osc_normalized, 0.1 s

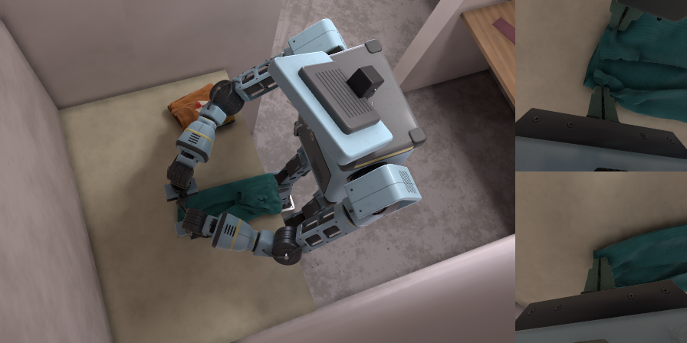R 534 -33 39, 8 16 -98, -100 1 -8, 2. L 533 78 39, 7 -13 -99, -100 -1 -7, 2. Base. Camera 590 474 1670, -21 -31 -93, -94 32 11

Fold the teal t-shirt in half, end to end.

[0.025, 0.000, -0.031, 0.006, 0.040, 0.000, 0.99, 0.024, -0.011, -0.032, -0.004, 0.037, -0.001, 1.00, 0.000, 0.000, 0.000]
